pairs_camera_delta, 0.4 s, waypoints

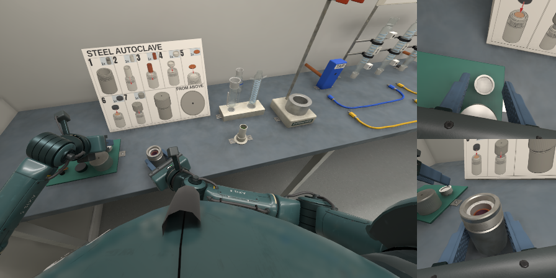R -175 63 553, -66 -33 68, 73 -52 45, 49. L -366 17 560, -14 -3 99, 98 -15 14, 50. Base. Head -7 49. Camera 492, 0 -65 -76

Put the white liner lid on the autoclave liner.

R: position x=+0 y=-1 z=-1 rotation rx=+0.2 ry=+0.3 rz=+0.8 grip=-10 | L: position x=-2 y=+5 z=+21 rotation rx=-1.5 ry=+0.1 rz=+0.1 | base forward=+0 left=+0 turn_left=+0.0
